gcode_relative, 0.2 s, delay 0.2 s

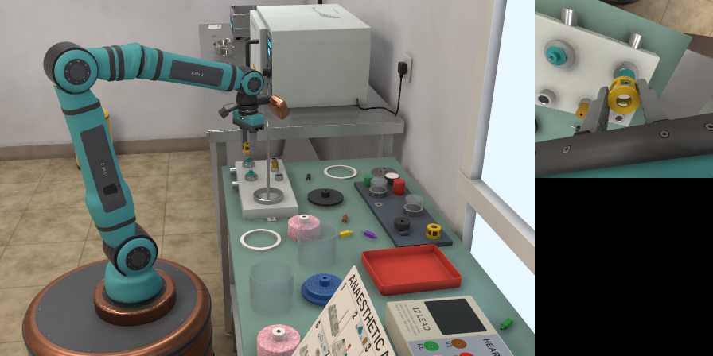R 400 271 101, 0 0 -100, -70 71 0, 36. Base. Camera 685 -1605 849, -11 90 -41, 99 11 -1

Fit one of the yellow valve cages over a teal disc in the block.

G91 G1 X0.0 Y0.0 Z0.0 A0.0 B0.0 C0.0 S34.0
